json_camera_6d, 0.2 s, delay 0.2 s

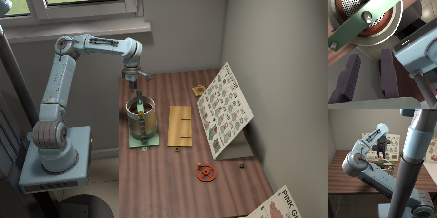R -145 -90 1409, -3 85 52, -27 50 -83, 32. Camera 1153, -4 -75 -67
{"arm": {"position": [-0.145, -0.090, 1.409], "rotation": [0.962, 0.166, -0.216, -0.271, 0.495, -0.825], "gripper": 0.032}}

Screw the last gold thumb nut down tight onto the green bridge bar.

{"arm": {"position": [-0.158, -0.092, 1.495], "rotation": [0.968, -0.173, 0.182, 0.236, 0.378, -0.895], "gripper": 0.032}}
